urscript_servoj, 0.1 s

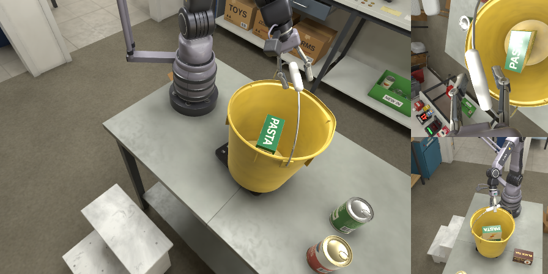R joints -23 4 119 -142 -35 3, 337 216 1255, 28 49 -82, -6 -85 -53, 40. Camera 768 -26 1609, -60 7 -80, 4 100 6
servoj([-0.3953, 0.0649, 2.0848, -2.4760, -0.6036, 0.0553])
rq_move(144)

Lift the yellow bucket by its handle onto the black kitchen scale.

servoj([-0.3847, 0.0466, 2.0832, -2.4888, -0.6245, 0.0639])
rq_move(36)
